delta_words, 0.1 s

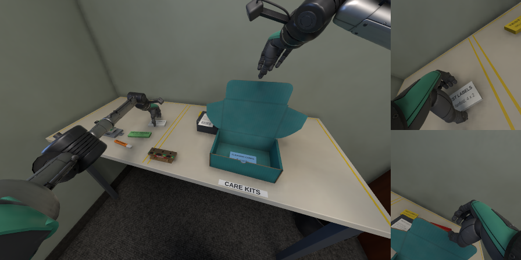R 211 119 454, -6 92 38, 32 -34 89, 26, tips 15 26 124, 21 67 126, 4 68 125, -13 68 122, -28 70 109. L -256 433 667, 0 100 2, -7 2 -100, 75, tips 15 -2 124, 21 -92 125, 4 -92 125, -13 -92 122, -28 -94 107. Base. Head 19 30. Camera 1287, -3 62 79, 100 5 0

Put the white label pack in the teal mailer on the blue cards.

R right 0t500500500m500499500r500500500l500500500 L down 17 close 10t500494500i500505500m500505500r500504500l500504501 B500500500
